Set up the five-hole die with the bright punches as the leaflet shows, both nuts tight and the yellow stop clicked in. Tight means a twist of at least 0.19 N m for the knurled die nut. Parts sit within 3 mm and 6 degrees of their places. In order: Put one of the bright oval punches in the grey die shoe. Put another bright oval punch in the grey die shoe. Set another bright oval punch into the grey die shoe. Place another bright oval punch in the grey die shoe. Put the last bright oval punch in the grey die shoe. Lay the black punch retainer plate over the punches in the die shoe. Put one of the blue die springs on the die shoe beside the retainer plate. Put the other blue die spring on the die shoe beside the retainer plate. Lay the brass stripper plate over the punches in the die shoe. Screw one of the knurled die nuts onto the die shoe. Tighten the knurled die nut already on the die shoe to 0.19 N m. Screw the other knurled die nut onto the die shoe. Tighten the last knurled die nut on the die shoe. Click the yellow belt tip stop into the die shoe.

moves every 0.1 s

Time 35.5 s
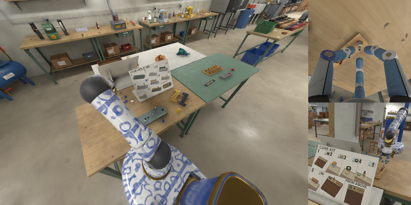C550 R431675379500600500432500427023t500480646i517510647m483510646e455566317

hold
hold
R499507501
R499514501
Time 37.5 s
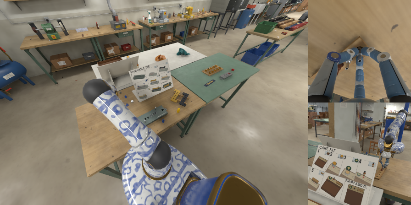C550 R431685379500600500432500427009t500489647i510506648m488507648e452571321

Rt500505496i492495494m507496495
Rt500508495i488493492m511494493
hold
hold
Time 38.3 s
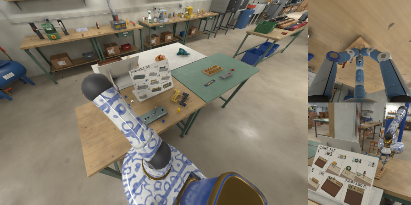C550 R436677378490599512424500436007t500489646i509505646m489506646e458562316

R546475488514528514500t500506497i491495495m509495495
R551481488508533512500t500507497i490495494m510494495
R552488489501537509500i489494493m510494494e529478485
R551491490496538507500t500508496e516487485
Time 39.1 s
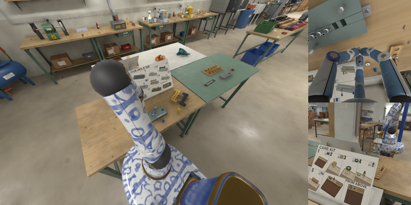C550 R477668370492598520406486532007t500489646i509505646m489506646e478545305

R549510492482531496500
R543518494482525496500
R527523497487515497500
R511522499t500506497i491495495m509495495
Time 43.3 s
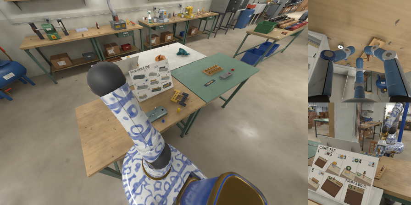C550 R448666381484595528407496462023t500480646i517510647m483510646e472549308

R447506518491468488500e461533519
R453511517486474487500e461542526
R462516514484480487500
R477519509488488491500
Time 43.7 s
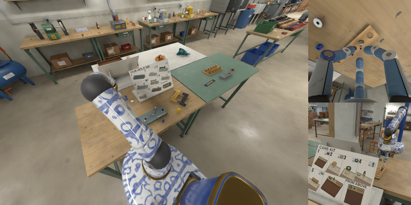C550 R429670387496600506428501430024t500480646i517510647m483510646e456565318

R490518504493495495500
R498511501
hold
R500500500
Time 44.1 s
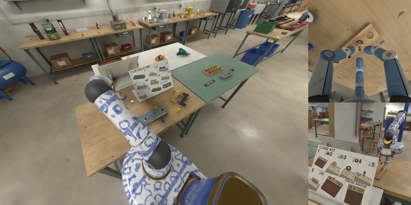C550 R427676388501600500432500427024t500480646i517510647m483510646e453572322

hold
R500499499500499500500
hold
R500503500
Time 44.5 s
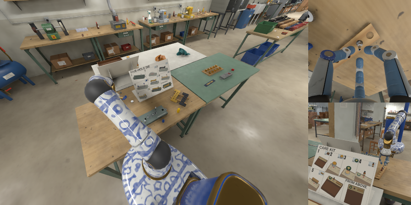C550 R427675388500600500432500426024t500480646i517510647m483510646e453572322

R500510501
R500515500
R500517500
R500516500
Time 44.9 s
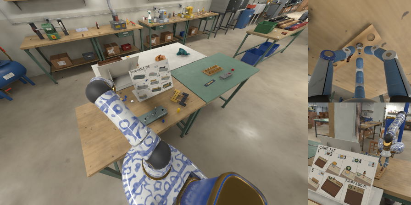C550 R426681388500600500432500426024t500480646i517510647m483510646e452575324

R501515500
R501511500
hold
R500501500
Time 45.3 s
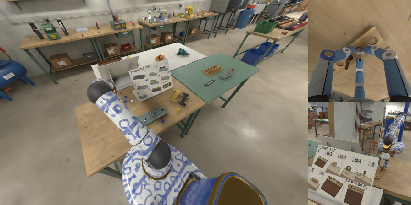C550 R427685388500600500432500427024t500480646i517510647m483510646e451577325

hold
hold
Rt500505500i496497500m504498500
hold
Rt500505500i495497500m504498500
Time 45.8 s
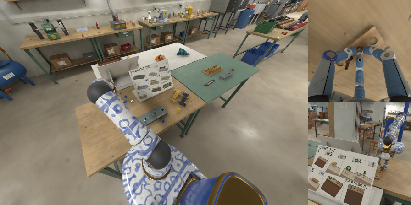C550 R427685388500600500432500427016t500484646i514508647m486508647e451577325

Rt500505500i495497500m504497500
Rt500505500i495498500m504497500
Rt500505500i495497500m504497500
Rt500501500i498499499m501500500
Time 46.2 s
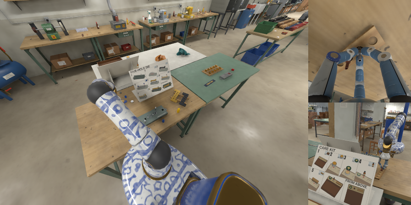C550 R427685388500600500432500427009t500488647i511506648m489507647e451577325

Rt500503498i494497496m505497497
Rt500507496i490494494m509495495
Rt500509495i488493493m512493493
hold
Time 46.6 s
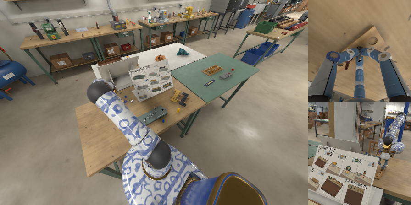C550 R427685388500600500432500427007t500489646i510506647m489506646e451577325

Rm511494494
hold
hold
R501490499501501502500
R503480498504503504500e506481488
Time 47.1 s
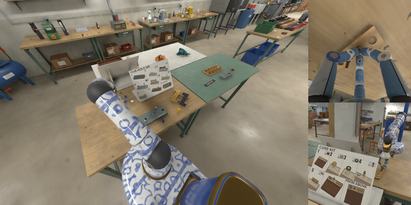C550 R427683387499600501431500427007t500489646i510506647m489506646e452576325

R513473494510509508500
R524473489515515513500
R536476484515522515500
R544481482512528514500
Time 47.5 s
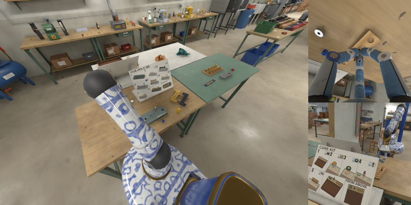C550 R437673383483596523416498446007t500489646i510506647m490506646e462558315

R547486481505532511500
R547489480498533508500
R546492481494534507500
R545495482493534506500e510489485
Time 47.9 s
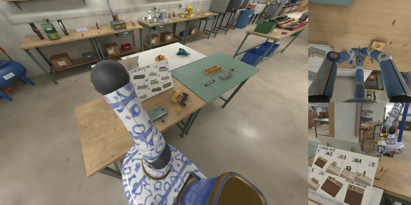C550 R454668377483594530402487485007t500489646i510505647m490506646e476546308

R544497483491534504500e502494486
R544499483488533502500e495498489
R545502483484532499500e487504496
R545505483482529497500e480510505
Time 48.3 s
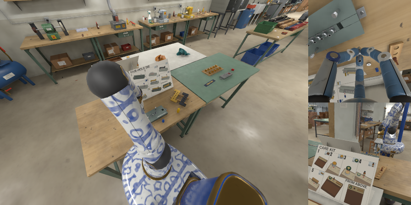C550 R475668368493598518409486539007t500489646i510505647m490506646e476545304

R540513486482524495500e477517517
R532520489484519495500e478522526
R520523494489511496500e483521525
R508520498
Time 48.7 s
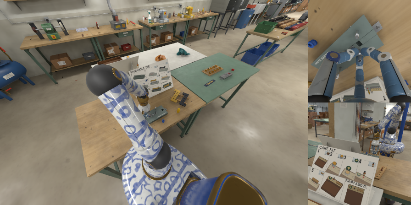C550 R487676363500600500420500560007t500489646i510505647m490506646e469552312

R501512499
R500504500500500500500
hold
hold
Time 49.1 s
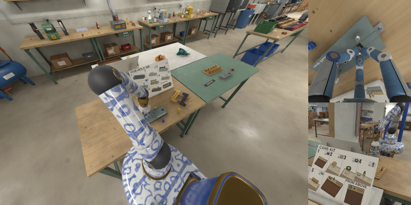C550 R487678363500600500420500560007t500489646i510505647m490506646e468554314

R500505500
R500511499
R500512499501501500500
R500510500
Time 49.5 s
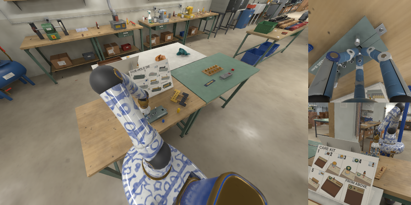C550 R487682363500600501420500560007t500489646i510505647m490506646e468555317

R500509500
R500508501
R500505500
hold
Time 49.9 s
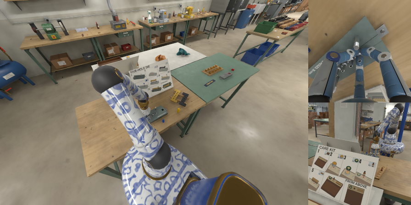C550 R487685363500600501420500560007t500489646i510506646m490506646e467557319

hold
Rt500506497i492495496m508495495
Rt500502499i497498499m503498499
Rt500499500i501500500m499500500
Rt500499500i501501500m499501500
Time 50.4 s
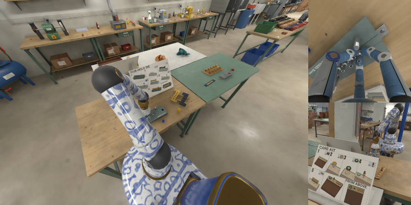C550 R487685363500600501420499560008t500488646i510506647m489506647e468557319

R500500500t500498500i502501500m498501500
Rt500498500i502502500m498502500
Rt500496500i504503500m496503500
Rt500496500i504503500
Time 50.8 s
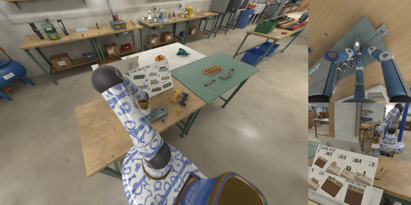C550 R487685363500600501420499560014t500485646i512507646m487508647e467557319

Rt500496500m498501500
Rt500497500i501501500
Rt500499500
Rt500501500
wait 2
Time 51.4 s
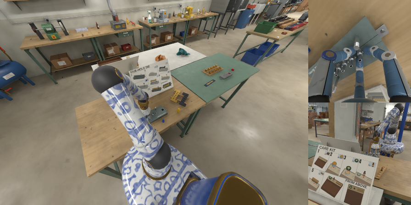C550 R487685363500600501420500560019t500483646i515509646m485509647e467557319

R500489500t500494500i506503500m495503500
R501477501t500492500i508504500m493504500
R507469504503500501500
R516467511506499501500t500496500e517481482
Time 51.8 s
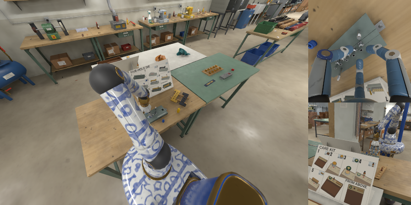C550 R489675365499600504420497560034t500475646i522513646m479512647e470552314

R531470520510499501500e524483489
R543476528513499500500e530485498
R551483532515499498500e532489505
R553487533515499496500e531493510
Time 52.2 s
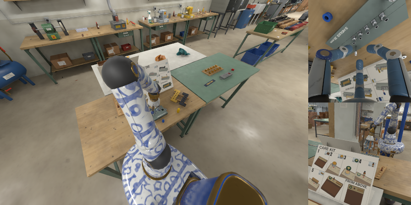C550 R506666377499598522419486557036t500474646i523513646m478513647e482546312

R553491534513500495500e527499516
R553493535510500495500e522504521
R553496536506499494500
R553497537503499494500
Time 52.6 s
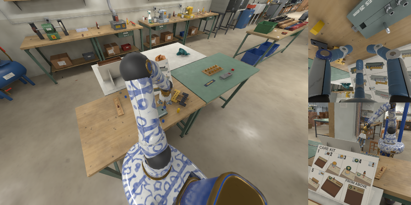C550 R528663392506594533417486555036t500474646i523513646m478513647e491547321

R553499537501499495500
R554501537500500496500
R553503537498500497500e516530540
R553505538495499498500e518538543
